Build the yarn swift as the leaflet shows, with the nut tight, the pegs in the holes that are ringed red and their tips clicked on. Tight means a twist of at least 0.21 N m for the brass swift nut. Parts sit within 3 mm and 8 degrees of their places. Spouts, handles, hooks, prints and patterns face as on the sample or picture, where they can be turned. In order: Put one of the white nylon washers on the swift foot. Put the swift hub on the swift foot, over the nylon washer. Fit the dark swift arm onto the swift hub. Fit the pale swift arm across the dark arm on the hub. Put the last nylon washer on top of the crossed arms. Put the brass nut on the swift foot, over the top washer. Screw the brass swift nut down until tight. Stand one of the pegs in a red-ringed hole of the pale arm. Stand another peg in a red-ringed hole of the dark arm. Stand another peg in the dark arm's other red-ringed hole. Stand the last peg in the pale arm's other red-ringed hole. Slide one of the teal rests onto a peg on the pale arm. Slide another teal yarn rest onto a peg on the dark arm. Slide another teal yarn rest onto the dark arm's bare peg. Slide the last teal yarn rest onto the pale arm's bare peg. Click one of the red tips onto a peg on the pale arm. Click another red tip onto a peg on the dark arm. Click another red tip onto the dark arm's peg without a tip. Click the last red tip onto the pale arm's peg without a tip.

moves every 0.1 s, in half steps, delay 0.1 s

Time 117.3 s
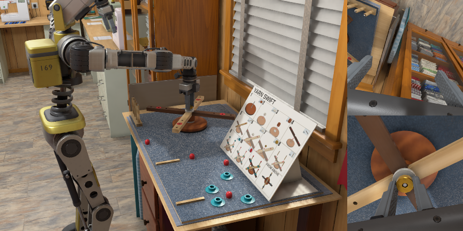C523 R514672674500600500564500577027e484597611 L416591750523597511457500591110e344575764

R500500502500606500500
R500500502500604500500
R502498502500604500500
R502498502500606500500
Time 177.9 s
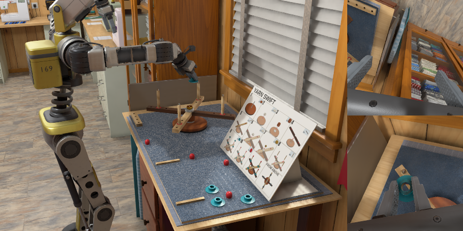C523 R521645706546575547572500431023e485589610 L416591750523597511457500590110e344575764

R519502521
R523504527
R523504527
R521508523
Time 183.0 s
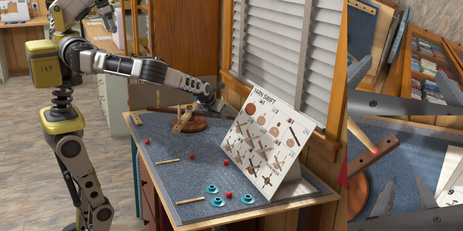C523 R546669630543578545572500431036e479594560 L416592750523597511457500590110e344575764

R503508394
R498508394498500502500
R494508394
R488508394498498502500
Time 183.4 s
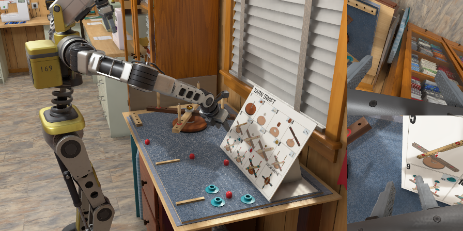C523 R546671607542579545573500431036e472595548 L416591750523597511457500591110e344575764

R482508395
R478508395498498500500
R474510395
R472510397498500502500
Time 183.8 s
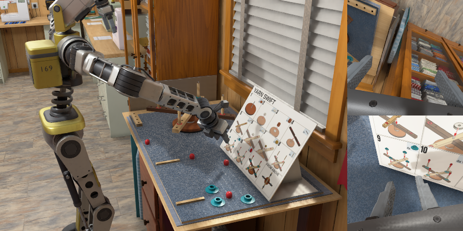C523 R542673584541580544573500432036e462595537 L416591750523597511457500591110e344575764

R472508397498500502500
R472508397
R472508397498498500500
R472510397498498502500
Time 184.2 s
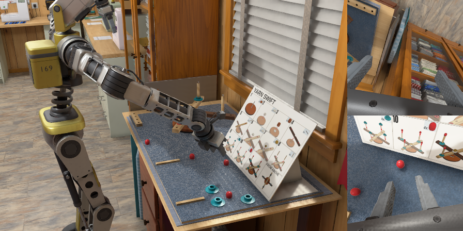C523 R536675562540581543573500432036e453594531 L416591750523597511457500590110e344575764

R474510399
R474510405498500500500
R477514419
R486524445498500502500
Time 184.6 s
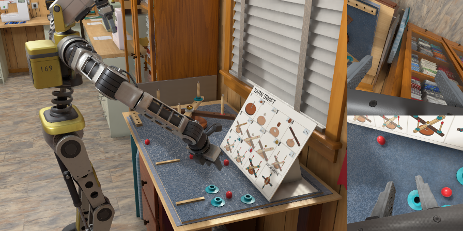C523 R530677540539581543574500432036e449593528 L416591750523597511457500591110e344575764

R493534472
R498526492
hold
hold
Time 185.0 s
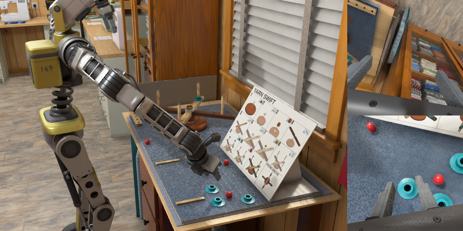C523 R529682535539582542574500432036e451595530 L416591750523597511457500590110e344575764

hold
R500516502
R500532504
R500538502
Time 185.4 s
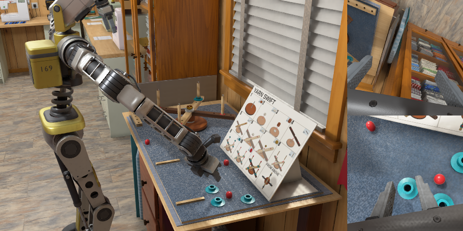C523 R528684535539582542574500432036e452596530 L416591750523597511457500590110e344575764

R500536500
R500532500
R500528502
R500518500
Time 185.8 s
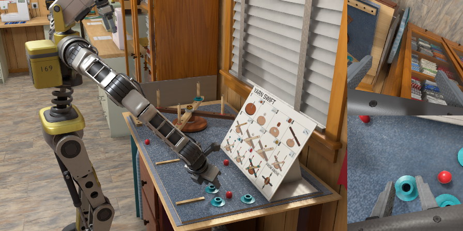C523 R528692535539582542574500432036e455601533 L416591750523597511457500590110e344575764

R500506500
hold
R500498500500500500464
hold
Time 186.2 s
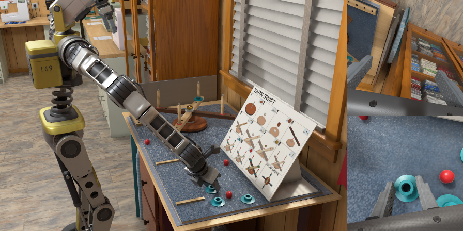C523 R528693535539582542574500432036e456602534 L416591750523597511457500590110e344575764

hold
hold
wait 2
R500478504
R503458514
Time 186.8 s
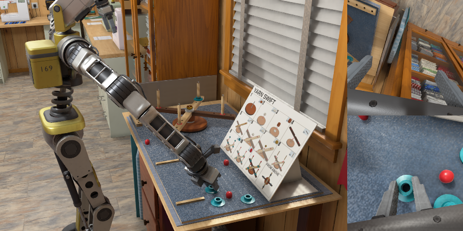C523 R528693535538582542574500432024e456602534 L416591750523597511457500590110e344575764

R506448540
R509450570500502500500
R512456588500504500500
R514460597
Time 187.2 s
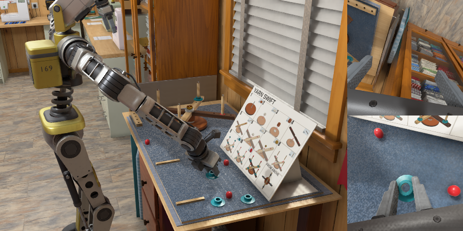C523 R530682546539582541573500432024e451595530 L416591750523597511457500590110e344575764

R516462601502504500500
R516464603
R514466603500504500500
R514464601500504500500
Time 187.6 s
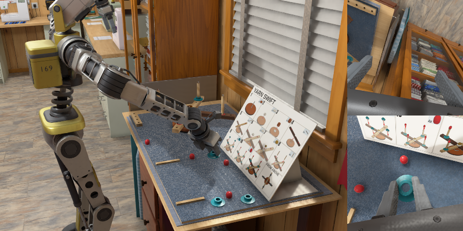C523 R533674568540582541571500430024e450593529 L416591750523597511457500590110e344575764

R514464599500506500500e529498519 Le500500498
R514464601
R516462603500504500500
R514466601500504502500
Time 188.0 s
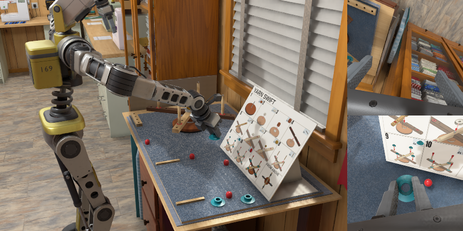C523 R536666590542582540569500428024e456593533 L416591750523597511457500590110e344575764

R514464601500506500500
R514464601
R514464601500504500500
R514464601502506500500
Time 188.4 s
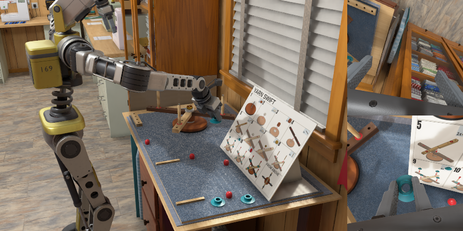C523 R540658613543582538567500426024e466593541 L416591750523597511457500590110e344575764

R514464599e549488562
R516464599500504500500
R516464601500504500500
R514464601500504500500
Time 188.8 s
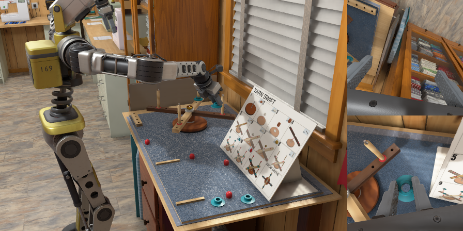C523 R543650635544582537564500424024e476590555 L416591750523597511457500590110e344575764

R512466596500504500500
R512472584500504500500
R508490558
R503510530
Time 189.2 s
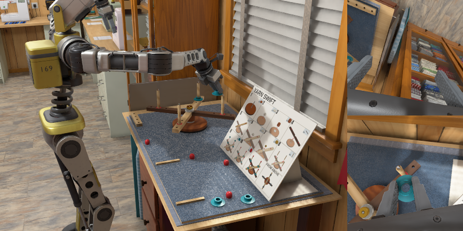C523 R546644654545582536562500422024e484589572 L416592750523597511457500590110e344575764

R500514510
hold
hold
R510502508
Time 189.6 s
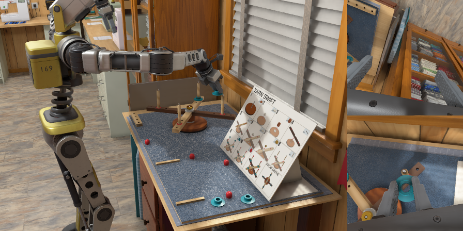C523 R546646656545582536562500422024e485589575 L416591750523597511457500591110e344575764

R521502517
R527504521
R527504521
R521508517
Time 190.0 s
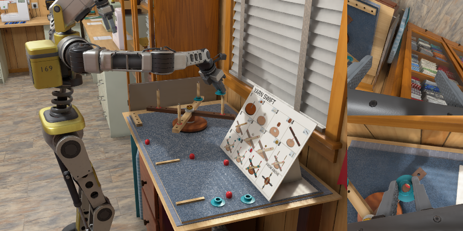C523 R550646660545582536562500422024e486590580 L416591750523597511457500590110e344575764

R514512511
R508518506
R502522502
R500524500
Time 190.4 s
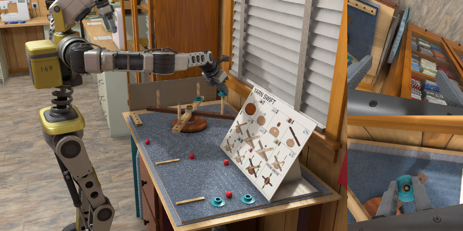C523 R553650662545582536562500422024e487592585 L416591750523597511457500590110e344575764

R500522500e500500504
Re500500502
hold
R500500498
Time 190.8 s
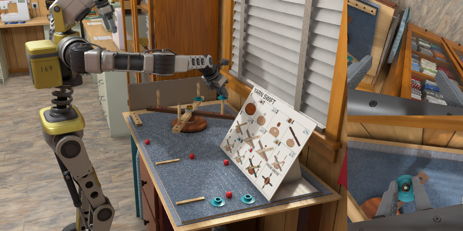C523 R553653662545582536562500422024e487593585 L416592750523597511457500590110e344575764

hold
R500504500
R500520500
R500538500
R500556500
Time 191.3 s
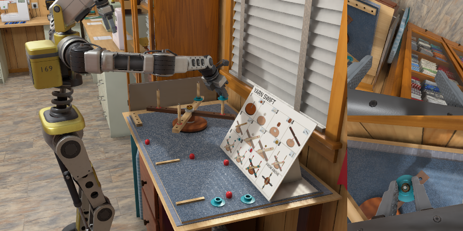C523 R553655662545582536562500422024e487594586 L416591750523597511457500590110e344575764

R500562500
R500560500
R500550500
R500538500
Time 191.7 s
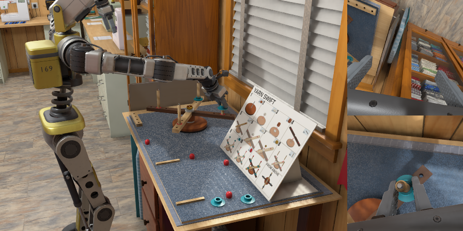C523 R553667662545582536562500422024e486601588 L416591750523597511457500590110e344575764

R500526500
R500514500
hold
hold
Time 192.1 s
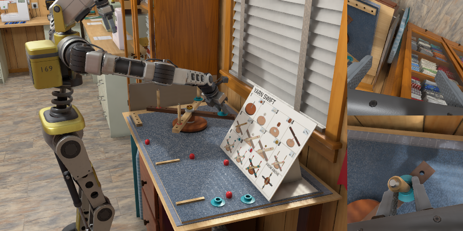C523 R553673662545582536562500422024e486604590 L416591750523597511457500590110e344575764

R500502500500500500513
hold
hold
hold
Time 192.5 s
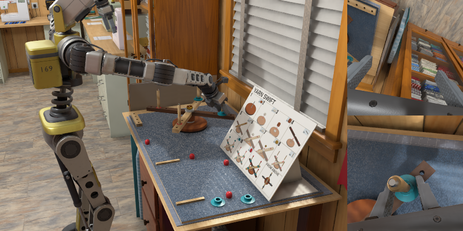C523 R553673662545582536562500422037e486604590 L416592750523597511457500590110e344575764

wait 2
R490480490
R477460483
R473450477
R475456477e498466458
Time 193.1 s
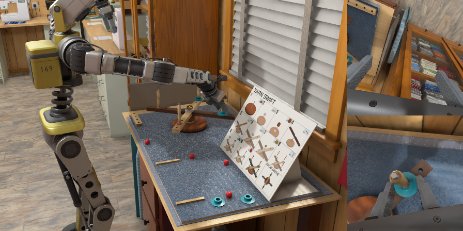C523 R551669660545582536562500422037e486601585 L416591750523597511457500590110e344575764

R485474473500502500500
R490494462500504500500
R493506436500506502500
R492510410500506502500
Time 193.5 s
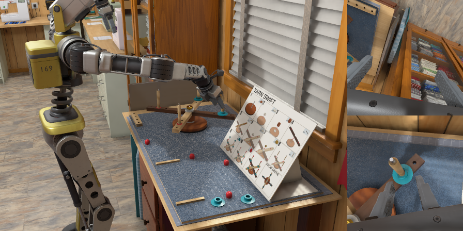C523 R547663654546582535561500421037e485596576 L416592750523597511457500590110e344575764

R490510396500506500500
R488510394500508500500
R490510394500508500500
R490512394500508500500
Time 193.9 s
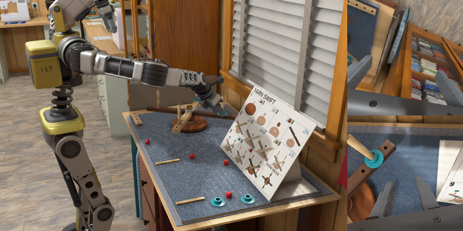C523 R545665633547582533557500418037e479596560 L416591750523597511457500591110e344575764

R489512392500508500500e459490438
R490510394500508500500
R490510394500508500500
R487514392498508502500
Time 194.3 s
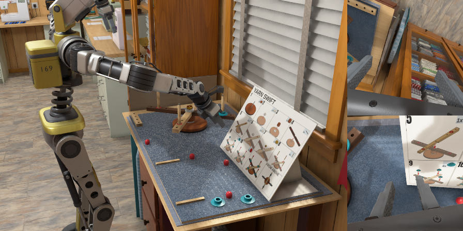C523 R542667610550581530552500414037e469594545 L416591750523597511457500591110e344575764

R490512394498508502500
R490510394500508500500
R489510392500508500500
R489510392500510500500
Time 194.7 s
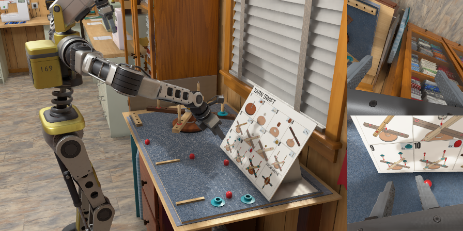C523 R540670586551582527546500411037e459593535 L416591750523597511457500590110e344575764

R490510394500510500500
R490512394500508500500
R489512392500508500500
R489512392500508500500
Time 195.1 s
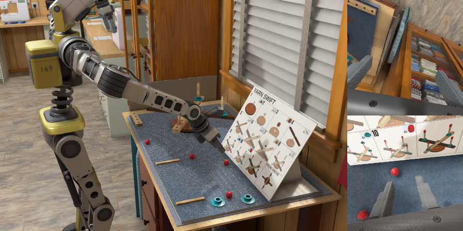C523 R537672563553582523540500408037e449592529 L416591750523597511457500590110e344575764

R490510394500508500500
R490510394500508500497
R488510394498508500500
R488512394498508500500
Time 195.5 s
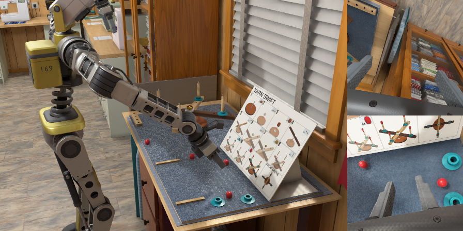C523 R535674540554582520534501406034e445591526 L416591750523597511457500590110e344575764

R490514402500506500500
R493516418500506500500
R496526446
R499534472500502500500
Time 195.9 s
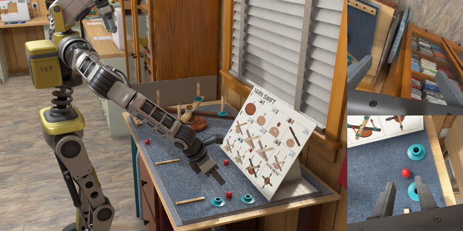C523 R533677519555582517529500404034e445592526 L416591750523597511457500591110e344575764

R500524490
hold
hold
hold
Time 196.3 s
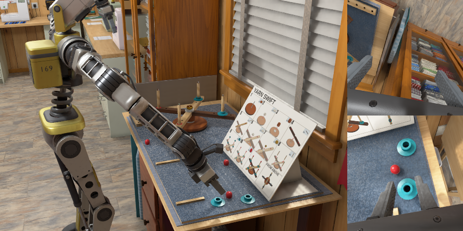C523 R532682515555582516528500404034e449594528 L416591750523597511457500590110e344575764

hold
hold
R500516502
R500532504
R500538504
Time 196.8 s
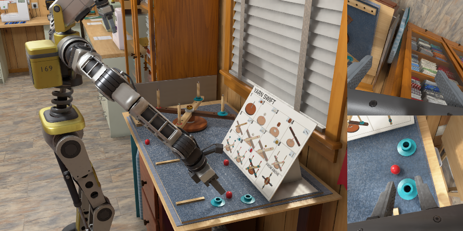C523 R532683515555582516528500404034e450594529 L416591750523597511457500590110e344575764

R500536500
R498532500
R500528500
R500516500
